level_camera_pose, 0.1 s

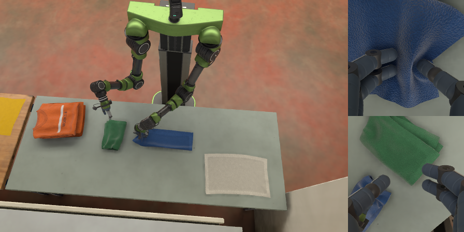R -445 1580 703, -3 97 -25, -56 19 80, 40, tips 0 -29 146, 12 28 147, -12 28 147. L -222 1778 627, -1 100 -7, -99 0 10, 24, tips 0 23 145, 12 -19 146, -12 -18 145. Base. Camera 2599, 1 91 40, 100 -2 0
R389895426497597475444519580040t500500500i500500500m500500500 L444945407499600493401500510024t500500500i500500500m500500500 B500500500

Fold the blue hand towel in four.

L446946407500600494400501510000t500478491i500516494m500515495
